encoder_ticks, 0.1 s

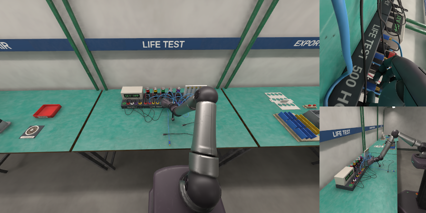R joints 13 67 16 87 -41 -45 -70, 745 73 61, 92 -16 -37, 19 98 4, 12, tips 17 28 106, 17 66 108, 6 44 74, -10 40 66, -21 39 59. Torso joints 698. Base. Camera 22 151 783, 67 -2 -74, -3 -100 0
2194,2811,2236,3043,1578,1537,1256,12,17,28,106,17,66,108,6,44,74,-10,40,66,-21,39,59,698,0,0,2048

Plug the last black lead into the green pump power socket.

2195,2793,2239,3051,1578,1547,1263,12,18,28,106,17,66,107,6,44,74,-10,41,66,-21,39,59,698,0,0,2048
